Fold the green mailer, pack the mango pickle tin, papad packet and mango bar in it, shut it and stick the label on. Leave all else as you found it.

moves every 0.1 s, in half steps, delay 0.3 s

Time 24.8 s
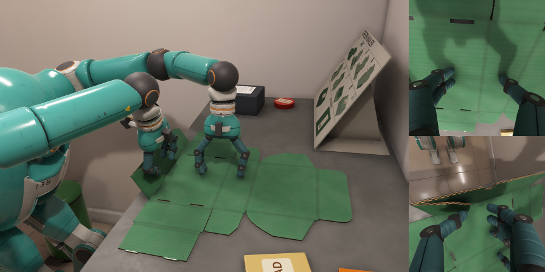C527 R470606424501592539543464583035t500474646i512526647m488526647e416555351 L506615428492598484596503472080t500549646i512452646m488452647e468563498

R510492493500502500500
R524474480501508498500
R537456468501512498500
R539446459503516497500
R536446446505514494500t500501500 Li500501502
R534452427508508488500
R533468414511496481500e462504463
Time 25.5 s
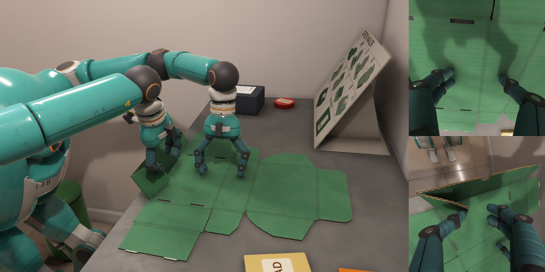C527 R474600420504592539547464581036t500472646i512526647m488526647e415553351 L506615428492598484596503472080t500549645i512452646m488452647e468563498

R532492402512484475500e460520457
R533510401513476473500e465530462 Lt500502501i500500501
R535522401513474473500
R542534414509478476500
R551556429506486483500 Lt500501501
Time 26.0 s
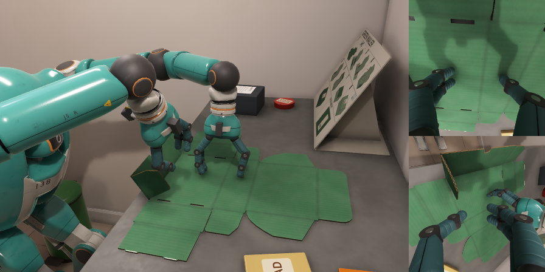C527 R483589400518587547541451576036t500473646i512526647m488526647e407554343 L506615428491598484596504472080t500550645i512453647m488452647e468563497

R557570447504492491500
R560578461502496496500
R546566477 Lt500501500
R524534491 Li500499500
R508508497
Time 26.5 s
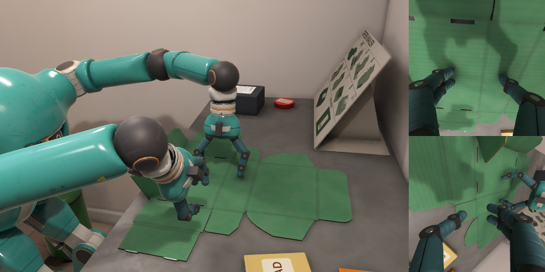C527 R495600379524578557518438577036t500473646i512526647m488526647e408565340 L506615428492598484596503472080t500549646i512452647m488452647e468563498

hold
Li500500501
Li500500501
R504506500
R504518500
